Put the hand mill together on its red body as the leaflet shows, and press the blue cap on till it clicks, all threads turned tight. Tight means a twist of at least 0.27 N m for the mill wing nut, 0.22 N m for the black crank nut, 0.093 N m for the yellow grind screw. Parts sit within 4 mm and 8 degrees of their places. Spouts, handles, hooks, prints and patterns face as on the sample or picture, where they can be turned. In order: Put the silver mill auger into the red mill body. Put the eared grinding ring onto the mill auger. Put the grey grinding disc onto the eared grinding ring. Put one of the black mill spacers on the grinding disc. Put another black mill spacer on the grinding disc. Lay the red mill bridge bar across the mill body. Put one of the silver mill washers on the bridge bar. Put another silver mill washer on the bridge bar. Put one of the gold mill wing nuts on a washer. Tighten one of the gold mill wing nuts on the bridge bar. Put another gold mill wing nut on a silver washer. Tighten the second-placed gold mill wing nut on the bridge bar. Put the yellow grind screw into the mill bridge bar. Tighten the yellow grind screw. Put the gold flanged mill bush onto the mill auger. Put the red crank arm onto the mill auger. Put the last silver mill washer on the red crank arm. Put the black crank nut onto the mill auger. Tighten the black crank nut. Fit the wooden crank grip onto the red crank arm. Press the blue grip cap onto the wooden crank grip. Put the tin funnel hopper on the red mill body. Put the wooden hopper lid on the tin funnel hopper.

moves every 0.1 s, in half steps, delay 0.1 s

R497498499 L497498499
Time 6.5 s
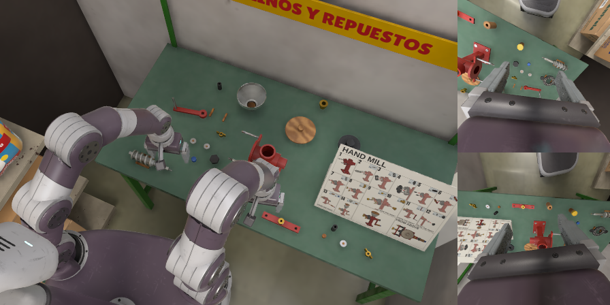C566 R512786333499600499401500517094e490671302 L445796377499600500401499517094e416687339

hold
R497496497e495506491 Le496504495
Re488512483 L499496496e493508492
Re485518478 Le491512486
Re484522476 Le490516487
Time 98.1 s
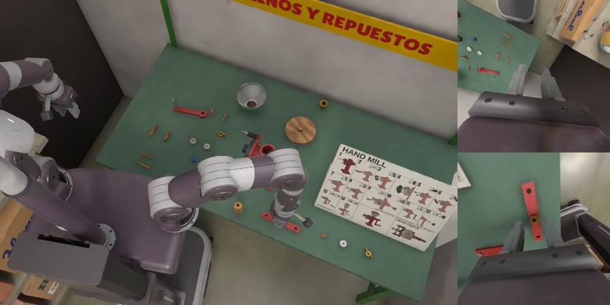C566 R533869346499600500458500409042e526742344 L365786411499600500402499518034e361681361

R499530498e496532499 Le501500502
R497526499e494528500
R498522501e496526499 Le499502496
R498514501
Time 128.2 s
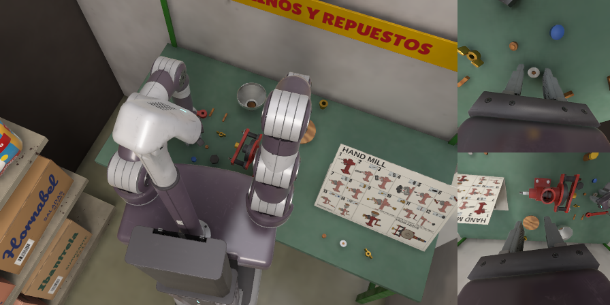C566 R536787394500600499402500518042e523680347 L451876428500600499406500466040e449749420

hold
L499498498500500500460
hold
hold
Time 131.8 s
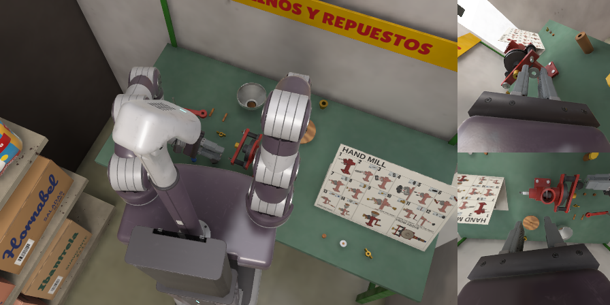C566 R536787394500600499402500518042e523680347 L483840396592512462471585455023e430765423

L515494487498504486500
L505498494
hold
L499500498
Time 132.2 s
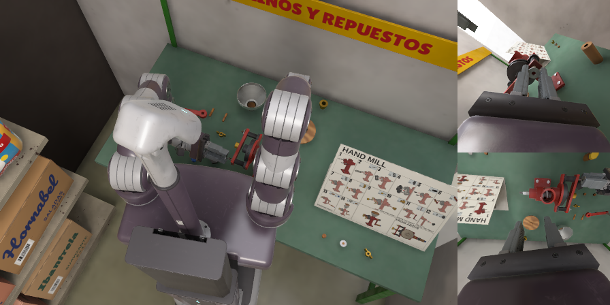C566 R536787394500600499402500518042e523680347 L487839393591500458479586454023e434770423

hold
L505498496
L508498493
L510500493500498500500
L508500493
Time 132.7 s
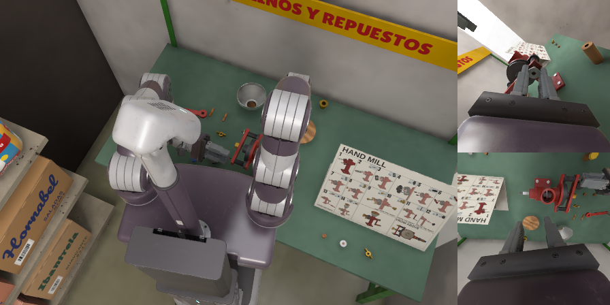C566 R536787394500600499402500518042e523680347 L488839393591500458479586454023e435770422

L509498495
L511498495
L510498493
L508498493
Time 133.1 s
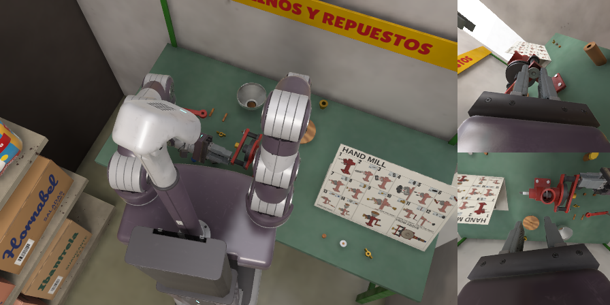C566 R536787394500600499402500518042e523680347 L490839392591500459479586454023e437771422

L505498496
L503500497500500500517
hold
hold
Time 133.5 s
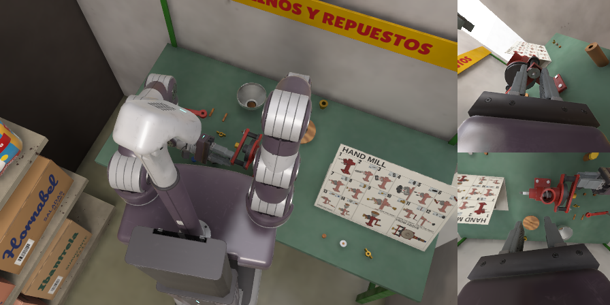C566 R536787394500600499402500518042e523680347 L491839391591500459479586454040e439771422

L499498498
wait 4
Re500500500 Le503502516
hold
Re498500501 Le504502520
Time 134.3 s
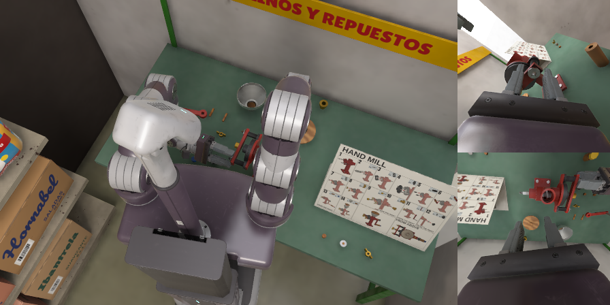C566 R536787394500600499402500518042e523680347 L491839391591500459479586454040e439771423

hold
Re501500502 L490500501500500500493e491502518
L469500510502500499500
L459500517509498503500
